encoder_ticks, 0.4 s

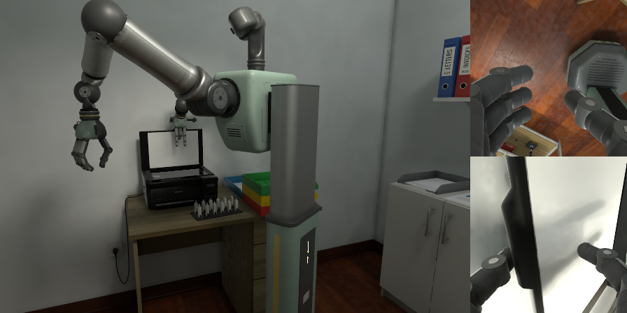R joints 107 19 -116 67 -66 -18 -15, 799 -242 380, 60 -31 -74, -65 35 -67, 56, tips 0 -38 145, 23 102 129, 0 35 147, -23 100 132. L joints 0 121 -5 122 -69 23 -145, 376 467 371, -1 0 -100, 0 -100 0, 31, tips 0 25 145, 23 -23 146, 0 -24 147, -23 -23 146. Torso joints 817. Base. Camera -594 919 582, 62 -76 -19, -78 -63 -1
3266,2265,727,2805,1294,1841,1877,56,0,-38,145,23,102,129,0,35,147,-23,100,132,2043,3424,1996,3436,1266,2314,402,31,0,25,145,23,-23,146,0,-24,147,-23,-23,146,817,0,0,2048

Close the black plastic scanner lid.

3266,2270,727,2810,1295,1839,1876,56,0,-38,145,23,103,130,0,36,147,-23,103,128,2044,3424,1996,3436,1266,2314,402,30,0,25,145,23,-23,146,0,-24,147,-23,-23,146,817,0,0,2048
